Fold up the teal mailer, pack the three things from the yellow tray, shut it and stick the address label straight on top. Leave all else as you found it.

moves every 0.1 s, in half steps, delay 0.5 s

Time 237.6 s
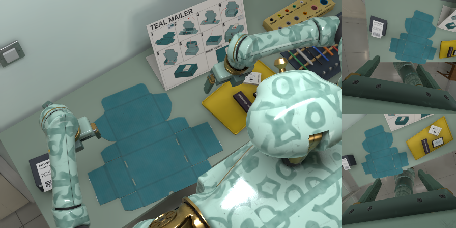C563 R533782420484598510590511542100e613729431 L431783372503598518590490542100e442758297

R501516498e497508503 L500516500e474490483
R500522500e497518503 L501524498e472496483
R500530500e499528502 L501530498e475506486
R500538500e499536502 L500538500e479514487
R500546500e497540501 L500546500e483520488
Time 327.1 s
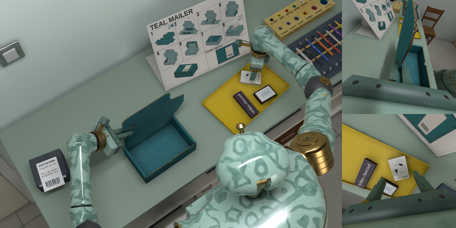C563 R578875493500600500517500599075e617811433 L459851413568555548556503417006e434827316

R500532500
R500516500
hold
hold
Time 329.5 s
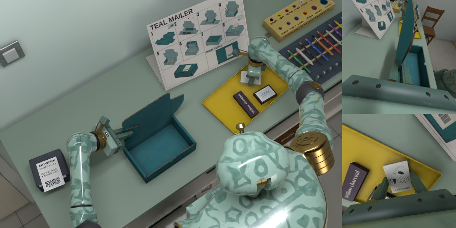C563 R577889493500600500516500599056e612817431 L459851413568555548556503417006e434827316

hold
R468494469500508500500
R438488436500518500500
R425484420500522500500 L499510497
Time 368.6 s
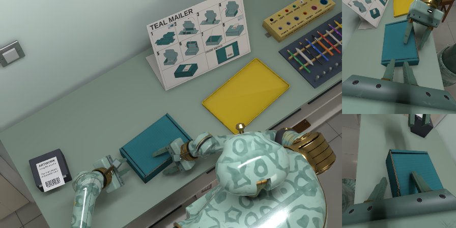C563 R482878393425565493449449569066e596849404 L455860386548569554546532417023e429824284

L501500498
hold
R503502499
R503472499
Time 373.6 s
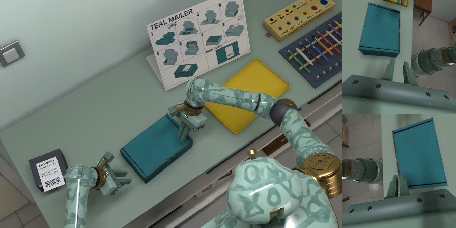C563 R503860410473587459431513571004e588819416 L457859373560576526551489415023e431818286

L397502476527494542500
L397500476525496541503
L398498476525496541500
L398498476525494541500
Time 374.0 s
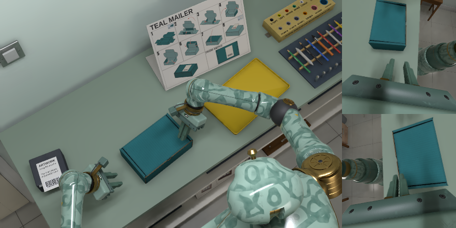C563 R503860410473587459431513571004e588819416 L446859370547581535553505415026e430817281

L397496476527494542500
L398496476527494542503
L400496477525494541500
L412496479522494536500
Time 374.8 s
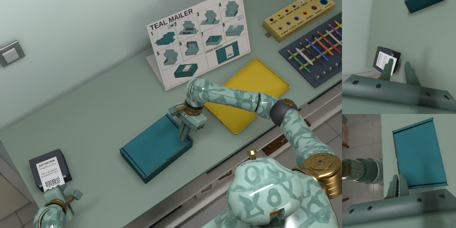C563 R503860410473587459431513571004e588819416 L403859360495575566537563432032e431812257

L503500499500498500500
hold
hold
hold
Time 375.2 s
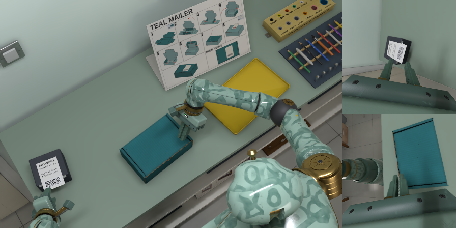C563 R503860410473587459431513571004e588819416 L392858358483566573527574439032e432812253

hold
L500498500
hold
L503498499
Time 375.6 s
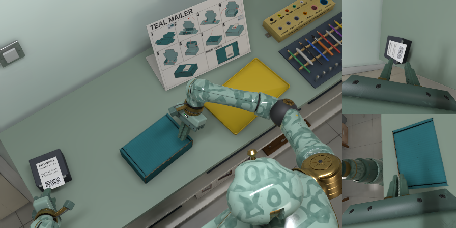C563 R503860410473587459431513571004e588819416 L392858358483566573528574439032e432812253

L503498499
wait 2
L505512504515512500500
L508524509529522501500
L506530508535524501500
L505530506537524501500
L505530506539524502500
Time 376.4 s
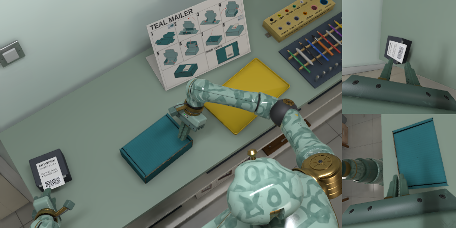C563 R503860410473587459431513571004e588819416 L392858358483566573528574439032e432812252

L504530508541520504500
L500530513539512510500e555582572
L497532516535504515500e552570580
L498524514524500512500e535544561
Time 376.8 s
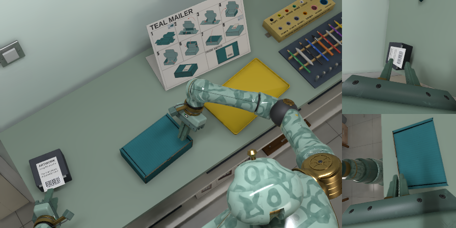C563 R503860410473587459431513571004e588819416 L393863359494551586520585451032e436819253

L499512508511500506500e517520533
L499500502e507506513
hold
hold
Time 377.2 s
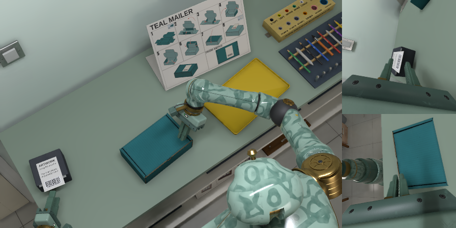C563 R503860410473587459431512571004e588819416 L394870361504525597511596475032e446837263

hold
L494506513
L490512526e496500545
L488508532e494496553
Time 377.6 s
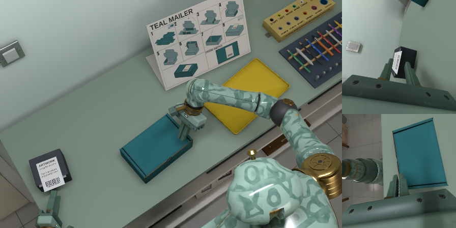C563 R503860410473587459431513571004e588819416 L393872363503517599508598483032e451843272

L488504530e491490543
L489500522e489490528
L494500513e493494517
hold
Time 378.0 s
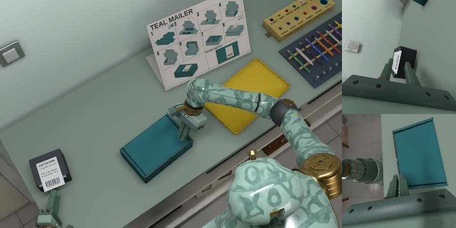C563 R503860410473587459431512571004e588819416 L393873364503517598507598483032e451843274

L499498502
hold
L500498500500500500468
hold
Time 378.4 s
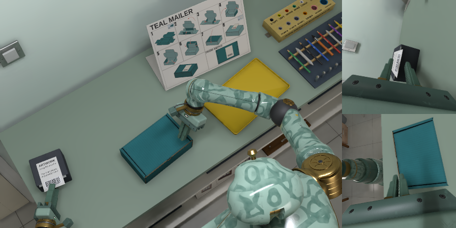C563 R503860410473587459431513571004e588819416 L390874370503517598508598483032e449841283

hold
hold
hold
hold
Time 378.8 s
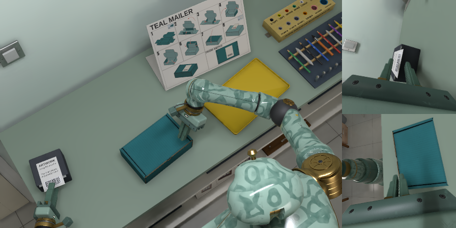C563 R503860410473587459431513571004e588819416 L390874370503517598508598482029e449841284

L501496496495500496500
L502476492491500495500
L507450485485500493500
L512432476478500491500
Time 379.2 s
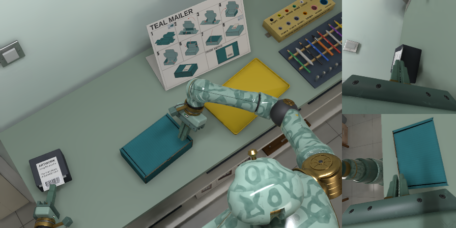C563 R503860410473587459431512571004e588819416 L390873371503516599507598483000e449841284

L528436486476498490500
L549454503482496490500
L572472523488494492500
L586484534491494495500e505496464
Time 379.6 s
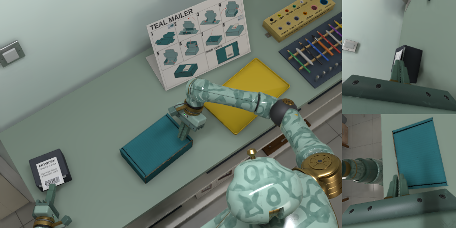C563 R503860410473587459431513571004e588819416 L390870370503520598509597479000e449841282

L592490540495494496500e505498477
L592494540497494497500e510506488
L594494542495492496500e518516504
L594496542495492496500e530530518
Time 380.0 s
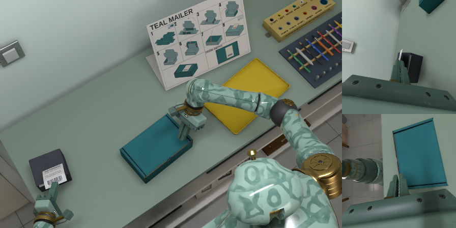C563 R503860410473587459431513571004e588819416 L398859369502534594516592466000e446838266

L592492542495492496500e543542530
L592494540495492494500e554550540
L590494541495492496500e563550547
L590494541495492496500e569546553
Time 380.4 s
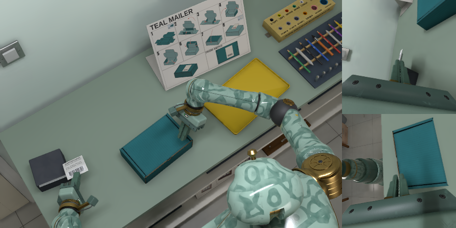C563 R503860410473587459431513571004e588819416 L417857377499539592520590462000e448837261

R494502513 L590494541495492496500
R480506538 L592494540495490496500
R470510555 L592494542495490496500
R469510559502498501500 L592496542493492496500e585524563
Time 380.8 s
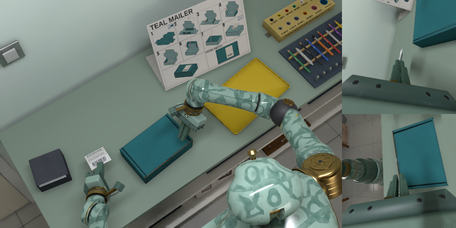C563 R503860410473587459431513571004e588819416 L436856386495542591525588460000e456846266

R477508547 L592496540493492496500e588518561
R487504527 L594494540495492496500e589510558
L590494539494492498500e584502552
R499500502 L587494538494492498500e575494547
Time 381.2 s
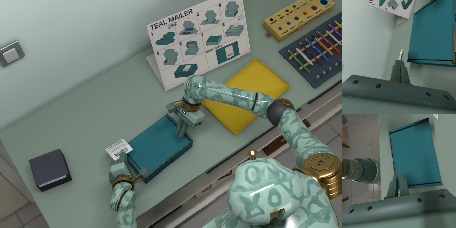C563 R500861415473587459431513571004e585818416 L455854394490545588530586459000e471854278

L569496528e542494534
L539496515499498497500e509496518
L515498505e494498506
L504498501e493498502
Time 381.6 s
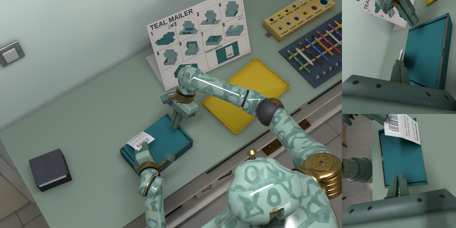C563 R496862423474587459430512571004e576816415 L475853403486550586535584457000e489858291

hold
hold
hold
L497514503
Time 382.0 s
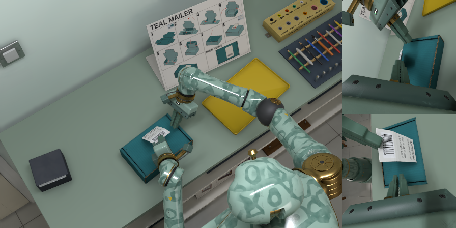C563 R496863424474587459430512571004e576816415 L486852408484552584538582457000e499857298

L498530508
L504536501505502506500
R497500497 L512532489510502509500
R475502479 L516532482512500510500
R450506459 L514534481512500510500
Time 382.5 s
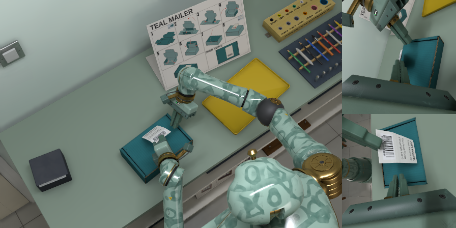C563 R496863424474587459430512571004e576816415 L487852409484552584537582457000e498857298

R436510450 L511536485512500510500
R436512450500502500500 L509536486512500510500
R449518461 L509538490512500510500
R467526473 L507536492512500510500
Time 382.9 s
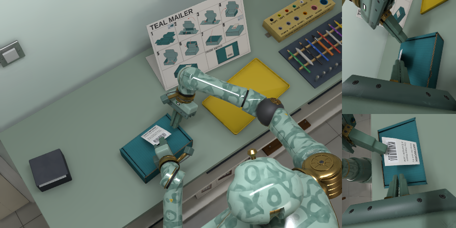C563 R496863424474587459430512571004e576816415 L487859409483549586534585459000e497858294

R483532486 L506524495
R494534494 L503508497504500501500
R499530497
R500524500
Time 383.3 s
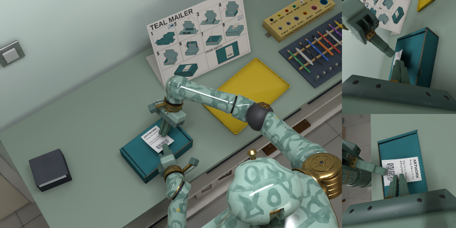C563 R484865414474587459431512571004e566816410 L490867406479540589528590466000e498859286

R502512501
hold
R502510501501500498500
hold
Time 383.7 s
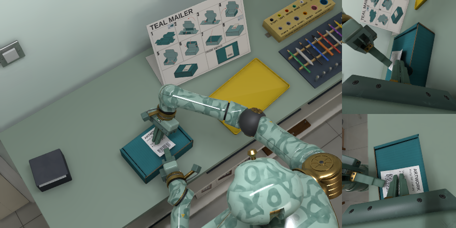C563 R480871411473587459431512571004e561818406 L491872404478534591524593471000e500859282

hold
R502508501 L500494500500500500514
L500488500
L500488500
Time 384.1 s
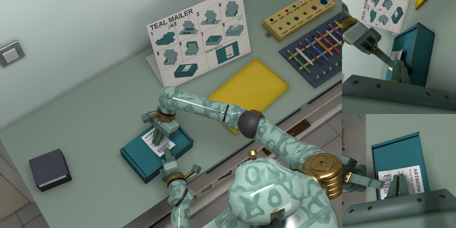C563 R479873410473587459431512571004e561819405 L491872404478534591524593472000e500859282

L504494495
L514494483
L522492471
L516490463495500494500
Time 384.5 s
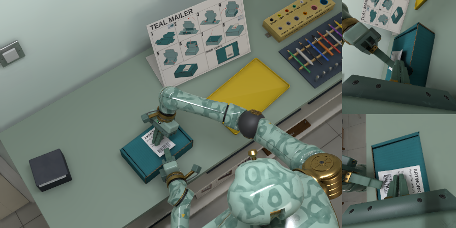C563 R479873410473587459431512571004e561819405 L491872404478534591524593471006e499859282

L503486459489498488500
L483482455483498480500
R502506501501500498505 L469478452480498477500
R498494506 L463476451477498474500
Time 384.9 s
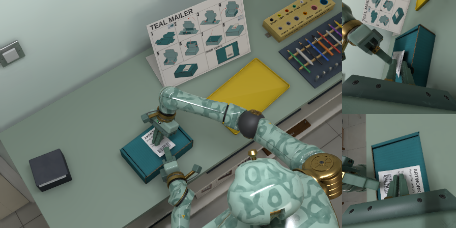C563 R479873410473587459431512571004e561819405 L492870403478534592524593472014e500859281

R493480510504502501500 L463476451477498474500
R480478523508506507500 L466474449477498474500
R475488532513510512503 L466472447477498474500
R476504528513510511500 L466472447477500474500
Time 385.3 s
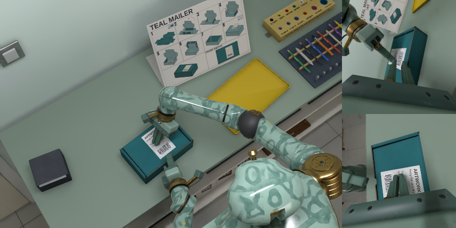C563 R479873410473587459431512571004e561819405 L493867394480542589532588466014e500859275

R486514519510506507500 L467476452479500474500
R493518508 L478484470485498483500
R499516502
R504496495
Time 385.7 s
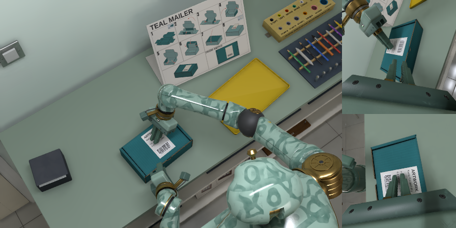C563 R477871413471588462432509573009e560817406 L485862384488558580547574453014e497859274

R511476487
R524474470
R540486454
R546498447
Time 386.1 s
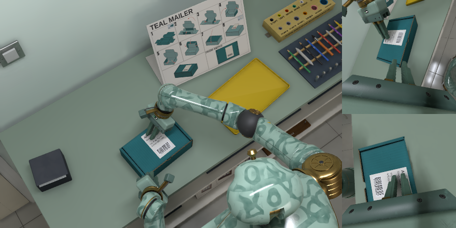C563 R474873417464588470435500576012e560818405 L479857374499570571559558444014e494859277

R544504449
R530512463
R517518478
R507522490
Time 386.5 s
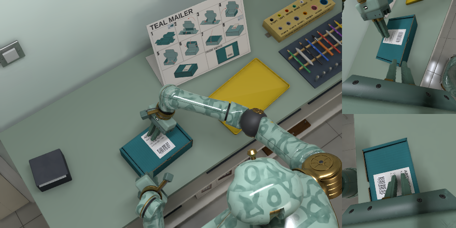C563 R476870414464588470435500576012e564819407 L479857374499571571559557443014e494859278

R503520497
R500514500
hold
hold
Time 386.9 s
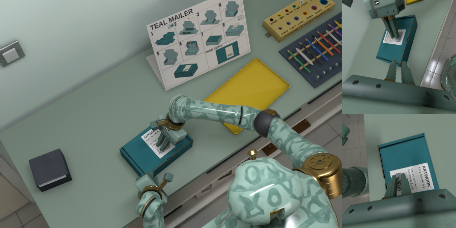C563 R484871405464588470435499576012e576825409 L479857374499571571559557444014e494859278

hold
hold
hold
L498500499
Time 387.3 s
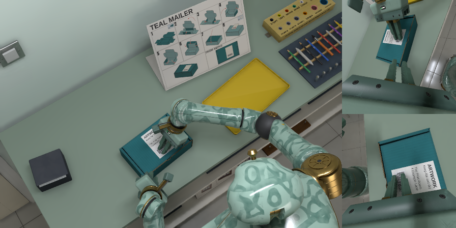C563 R485874404464588470435500576012e576827408 L479857374499571571559557444014e494859278

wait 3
R505478506500500500508 L500500500500500500528
R509452518500500500540 L500500500500500500540
R520432542500500500537 L500498500500500500540
R535430561500500500537 L500498500500500500517
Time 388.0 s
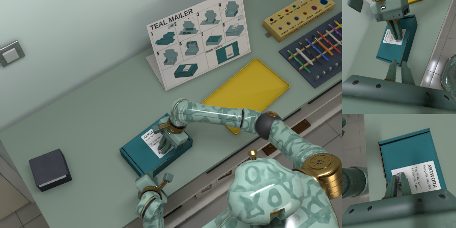C563 R485874404464588470435500576012e576827408 L479857374499571571559557444014e494859278

R541434570
R536442566500500500505
R524462543
R510480520
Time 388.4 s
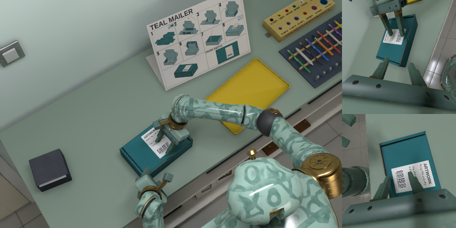C563 R487868406464588470435500576055e577825410 L479857374499571571559557444063e494859278

hold
hold
hold
hold
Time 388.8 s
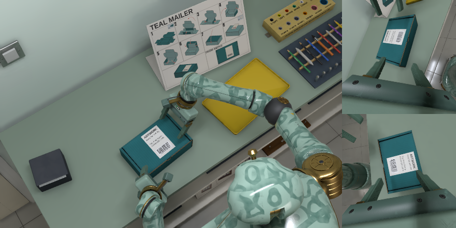C563 R494855420464588470435499576090e583817416 L479857375499571571559557443070e494859278

hold
L503500499
hold
hold
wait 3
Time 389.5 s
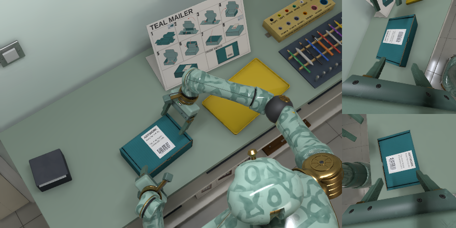C563 R495854422464588470435500576090e583815417 L479857374499571571559557443070e494859278

hold
hold
hold
hold
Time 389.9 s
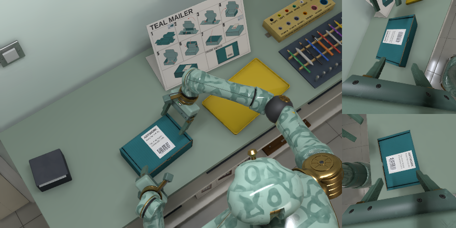C563 R495854422464588470435500576090e583815417 L479857374499571571559557444070e494859278

hold
hold
hold
hold
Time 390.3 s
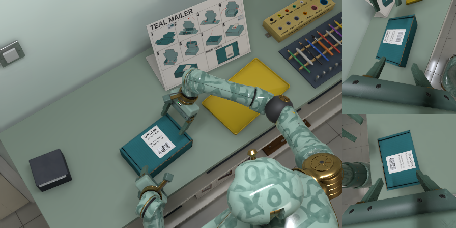C563 R495854422464588470435500576090e583815417 L479857374499571571559557444070e494859278

done
